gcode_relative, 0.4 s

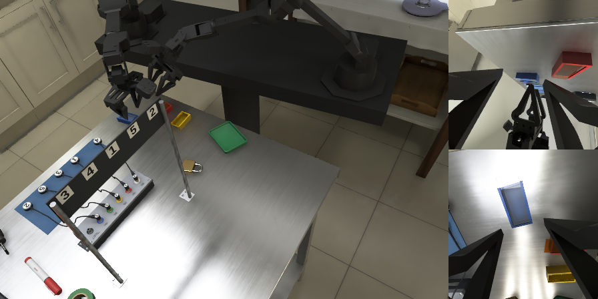R 519 -127 898, 3 -2 -100, -100 -2 -3, 58. L 405 -117 903, 66 -36 -66, 50 87 2, 57. Camera 1091 563 1658, -54 -35 -76, -44 89 -9

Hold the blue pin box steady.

T1 G91 G1 X3.0 Y-1.2 Z-22.9 A-1.0 B-0.5 C-0.1 S54.4
